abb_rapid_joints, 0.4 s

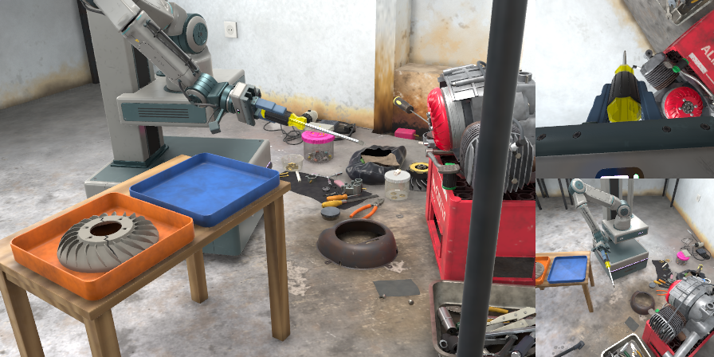R joints 106 58 48 139 -49 -47 97, 424 -317 518, 96 -17 -21, -7 60 -80, 31. Torso joints 107. Base. Camera 746 -1589 952, -25 87 -42, 97 25 -6
MoveAbsJ [106.0,57.6,48.1,138.8,-49.1,-47.0,96.9], vmax, fine, tool0;
g_MoveTo 30.8;
Set_torso [107.4];
Set_base [0.0,0.0,0.0];

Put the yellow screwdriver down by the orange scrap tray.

MoveAbsJ [114.9,50.5,53.3,137.8,-29.8,-48.9,109.4], vmax, fine, tool0;
g_MoveTo 21.1;
